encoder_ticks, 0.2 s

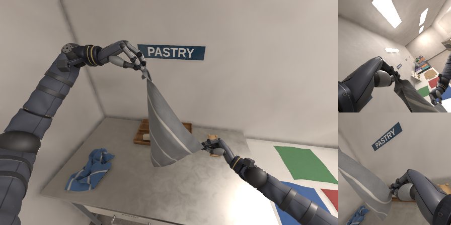R joints 27 49 -53 104 10 4 106, 539 -80 1167, 14 94 -31, 96 -4 29, 0, tips 14 46 123, 23 51 126, 4 49 124, -13 47 122, -27 49 109. L joints 70 46 -34 82 140 -70 -51, 546 165 1510, 7 -80 -60, -5 60 -80, 0, tips 14 -51 122, 23 -51 126, 4 -49 125, -13 -47 122, -28 -49 109. Torso joints 929. Base. Head 9 37. Camera 136 13 1654, 79 12 -60, 15 -99 0
2359,2610,1441,3231,2163,2093,3251,0,14,46,123,23,51,126,4,49,124,-13,47,122,-27,49,109,2847,2575,1659,2979,3643,1255,1473,0,14,-51,122,23,-51,126,4,-49,125,-13,-47,122,-28,-49,109,929,0,0,2048,2145,2470

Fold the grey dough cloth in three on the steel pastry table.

2381,2667,1452,3286,2155,2053,3236,0,18,72,110,19,32,118,5,43,121,-13,48,122,-27,49,109,2812,2625,1671,3022,3635,1305,1479,0,18,-73,110,19,-32,117,5,-41,121,-13,-47,122,-28,-50,109,929,0,0,2048,2145,2470
